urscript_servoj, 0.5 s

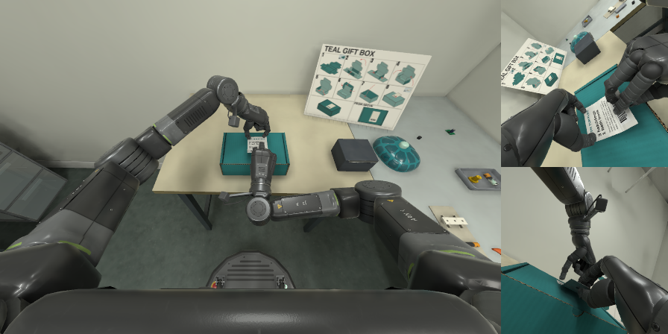R joints 53 21 -98 111 -49 -101 98, 477 -26 102, 86 -4 -50, 50 -9 86, 0, tips 14 41 124, 25 50 126, 6 53 125, -10 43 56, -22 42 50. L joints 70 14 -60 72 77 -70 -35, 556 -23 100, 8 2 -100, -17 99 0, 27, tips 15 -18 125, 15 -76 125, 7 -44 75, -10 -40 66, -21 -39 60. Torso joints 277. Base. Head 0 52. Camera 93 0 556, 57 0 -82, 0 -100 0
servoj([0.9320, 0.3676, -1.7134, 1.9346, -0.8513, -1.7550, 1.7097]) # right
rq_move(255) # right
set_thumb([0.014, 0.041, 0.124]) # right
set_index([0.025, 0.050, 0.126]) # right
set_middle([0.006, 0.053, 0.125]) # right
set_ring([-0.010, 0.043, 0.056]) # right
set_little([-0.022, 0.042, 0.050]) # right
servoj([1.2133, 0.2514, -1.0507, 1.2548, 1.3402, -1.2202, -0.6096]) # left
rq_move(183) # left
set_thumb([0.015, -0.018, 0.125]) # left
set_index([0.015, -0.076, 0.125]) # left
set_middle([0.007, -0.044, 0.075]) # left
set_ring([-0.010, -0.040, 0.066]) # left
set_little([-0.021, -0.039, 0.060]) # left
set_torso([0.277])
set_base([0.000, 0.000, 0.0000])
set_head([0.0017, 0.9084])

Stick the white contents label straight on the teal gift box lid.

servoj([0.9327, 0.3677, -1.7119, 1.9319, -0.8487, -1.7516, 1.7114]) # right
set_thumb([0.017, 0.059, 0.116]) # right
set_index([0.021, 0.040, 0.122]) # right
set_middle([0.006, 0.043, 0.119]) # right
set_ring([-0.010, 0.042, 0.056]) # right
servoj([1.1860, 0.2501, -1.0568, 1.2423, 1.3252, -1.1916, -0.6323]) # left
rq_move(184) # left
set_thumb([0.014, -0.018, 0.124]) # left
set_ring([-0.010, -0.040, 0.067]) # left
set_base([0.000, 0.000, -0.0002])
